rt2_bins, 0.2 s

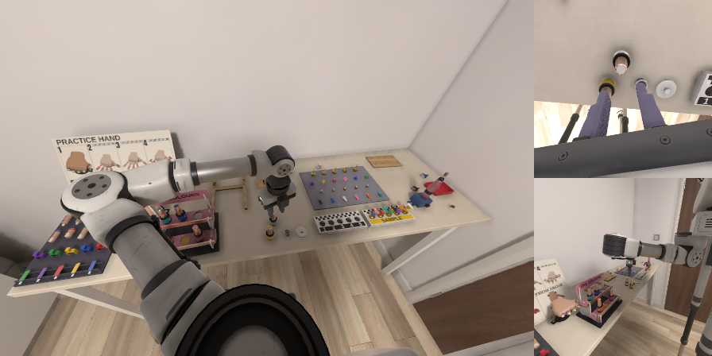R 593 -107 112, 0 0 -100, 31 -95 0, 34. Base. Head -10 45. Camera 250 -14 628, 70 -12 -71, -17 -98 0

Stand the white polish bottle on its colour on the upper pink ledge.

0 139 130 114 128 128 128 177 128 128 128 128 128
